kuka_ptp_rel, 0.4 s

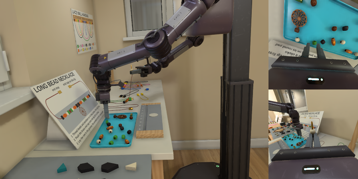R joints -22 45 -17 101 -7 33 -152, 457 -174 200, 71 71 0, 71 -71 -1, 4. L joints 46 15 -43 46 -71 -49 106, 566 163 55, 2 -1 -100, -24 97 -1, 22. Torso joints 836. Base. Camera 305 1141 417, 11 -96 -24, -99 -9 -8

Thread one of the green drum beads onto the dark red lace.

R: GRIP(0.0)
L: PTP_REL {A1 1.02, A2 -0.72, A3 0.15, A4 -3.10, A5 0.30, A6 0.44, A7 -1.21}
